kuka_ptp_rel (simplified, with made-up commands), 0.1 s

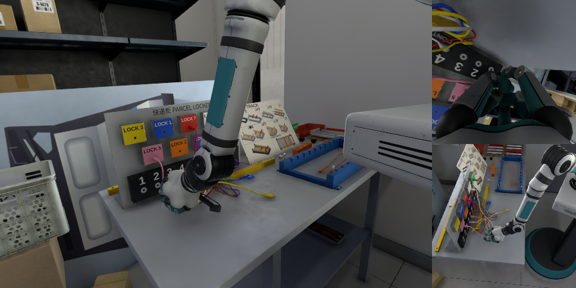R joints -59 56 107 36 -37 -78, 465 512 66, 66 42 -62, -28 91 32, 25, tips 0 17 121, 3 -1 142, -15 -21 75, 12 -15 97, -8 0 144. Torso joints 765. Base. Camera -130 504 386, 94 -23 -27, -26 -96 -7

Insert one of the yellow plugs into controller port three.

PTP_REL {A1 -0.33, A2 0.75, A3 -1.20, A4 0.26, A5 -0.10, A6 -0.42}
GRIP(31.3)
